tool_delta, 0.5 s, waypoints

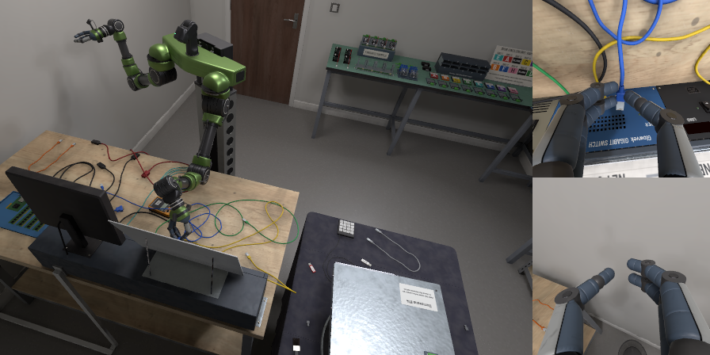R -1056 806 1873, -95 27 -17, -17 0 98, 18, tips 0 -18 145, 12 17 147, -12 17 147. L -280 1159 764, -3 92 -38, 92 -12 -38, 7, tips 0 12 144, 12 -13 146, -12 -12 147. Base. Camera 2107, 6 70 71, 100 -8 0

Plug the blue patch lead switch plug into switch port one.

R500500500t500500500i500500500m500501500 L500495569500499499493t500483492i500516493m500517492 B500500500
